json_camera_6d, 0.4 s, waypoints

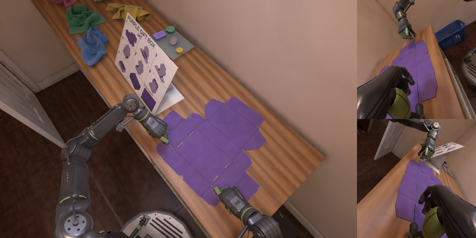R 171 321 811, -10 31 94, -57 -80 20, 28, tips 16 17 107, 16 77 107, 6 44 75, -10 40 66, -22 39 60. L -85 95 925, 14 53 84, -82 -41 40, 28, tips 16 -17 107, 16 -77 107, 6 -43 75, -10 -40 66, -22 -39 60. Base. Camera 1666, 0 -45 -89
{"right": {"position": [0.171, 0.321, 0.811], "rotation": [-0.816, 0.516, -0.259, -0.569, -0.797, 0.203], "gripper": 0.028, "thumb": [0.016, 0.017, 0.107], "index": [0.016, 0.077, 0.107], "middle": [0.006, 0.044, 0.075], "ring": [-0.010, 0.040, 0.066], "little": [-0.022, 0.039, 0.060]}, "left": {"position": [-0.085, 0.095, 0.925], "rotation": [-0.559, 0.740, -0.375, -0.817, -0.413, 0.403], "gripper": 0.028, "thumb": [0.016, -0.017, 0.107], "index": [0.016, -0.077, 0.107], "middle": [0.006, -0.043, 0.075], "ring": [-0.010, -0.040, 0.066], "little": [-0.022, -0.039, 0.060]}, "base": [0.000, 0.000, 0.000]}

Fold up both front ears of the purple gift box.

{"right": {"position": [0.169, 0.341, 0.850], "rotation": [-0.816, 0.518, -0.257, -0.569, -0.796, 0.203], "gripper": 0.027, "thumb": [0.016, 0.017, 0.107], "index": [0.016, 0.077, 0.107], "middle": [0.006, 0.044, 0.075], "ring": [-0.010, 0.040, 0.066], "little": [-0.021, 0.039, 0.059]}, "left": {"position": [-0.085, 0.117, 0.963], "rotation": [-0.559, 0.740, -0.375, -0.817, -0.413, 0.402], "gripper": 0.027, "thumb": [0.016, -0.017, 0.107], "index": [0.016, -0.077, 0.107], "middle": [0.006, -0.043, 0.074], "ring": [-0.010, -0.040, 0.066], "little": [-0.021, -0.039, 0.059]}, "base": [0.000, 0.000, 0.000]}
